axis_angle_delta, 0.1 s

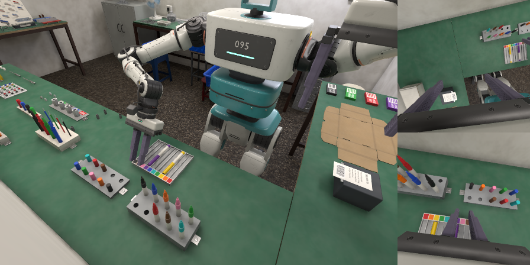R 501 -186 68, 47 3 -88, 6 -100 0, 29. L 379 311 413, 0 0 -100, 0 -100 0, 128. Base. Camera 769 252 604, -64 -42 -65, -57 82 3

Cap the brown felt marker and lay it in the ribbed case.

right position: 1.2 -2.4 -0.1; rotation: 0.07 -1.00 0.00 9.6
left position: 0.0 0.0 0.0; rotation: 0.95 -0.32 -0.01 0.1
base: 0.0 0.0 0.0
